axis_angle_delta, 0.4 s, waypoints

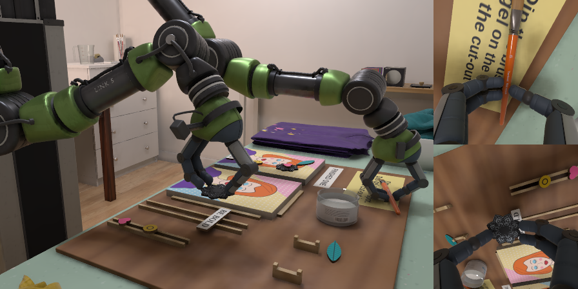R 517 -80 871, 0 0 -100, -98 18 0, 38, tips 0 -28 130, 12 27 130, -12 27 130. L 752 234 787, 0 0 -100, 95 30 0, 7, tips 0 13 128, 12 -11 130, -12 -11 130. Base. Camera 807 -587 1101, -48 84 -25, 87 50 0

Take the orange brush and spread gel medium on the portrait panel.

right position: 0.0 0.0 0.0; rotation: -0.98 -0.20 0.03 0.1; gripper: 2.3; thumb: 0.0 1.1 -0.5; index: 0.0 -0.7 -0.2; middle: 0.0 -0.9 -0.4
left position: -0.1 0.1 0.6; rotation: -0.16 0.98 0.06 0.1; gripper: 0.0; thumb: 0.0 -0.7 -0.4; index: 0.0 0.5 -0.3; middle: 0.0 0.5 -0.3
base: 0.0 0.0 0.0
